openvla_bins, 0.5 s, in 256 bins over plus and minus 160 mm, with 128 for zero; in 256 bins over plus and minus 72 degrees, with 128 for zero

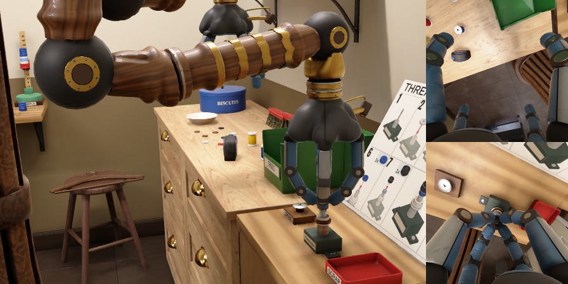R 198 97 975, 4 97 25, -16 25 -95, 18, tips 0 -19 178, 19 1 178, -1 18 178, -18 0 178. L 37 -163 1365, 4 97 25, 60 18 -78, 195, tips 0 110 179, 110 0 179, 0 -110 179, -110 0 179. Camera 444, -4 -97 -25

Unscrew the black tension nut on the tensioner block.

128 128 129 124 36 104 4 128 128 128 129 127 129 128 128 128 128 128 128 128 128 128 128 128 128 255 128 128 128 128 128 128 128 128 128 128 128 128
